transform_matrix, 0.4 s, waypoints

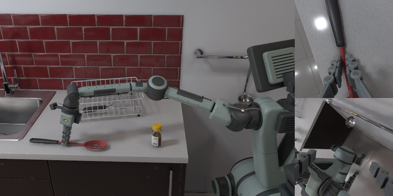R 346 -270 358, 14 52 -84, 17 -85 -50, 116. L 210 922 21, 8 25 -97, 96 -29 0, 8. Camera -880 730 765, 88 -13 -45, -15 -99 0
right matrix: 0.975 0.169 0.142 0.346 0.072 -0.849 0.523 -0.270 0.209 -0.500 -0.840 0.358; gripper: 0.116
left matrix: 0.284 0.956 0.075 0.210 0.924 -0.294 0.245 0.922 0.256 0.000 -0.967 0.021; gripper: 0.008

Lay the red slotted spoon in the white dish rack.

right matrix: 0.975 0.169 0.142 0.346 0.072 -0.849 0.523 -0.269 0.209 -0.500 -0.840 0.358
left matrix: 0.232 0.971 0.055 0.286 0.949 -0.239 0.207 0.859 0.215 0.004 -0.977 0.109; gripper: 0.000
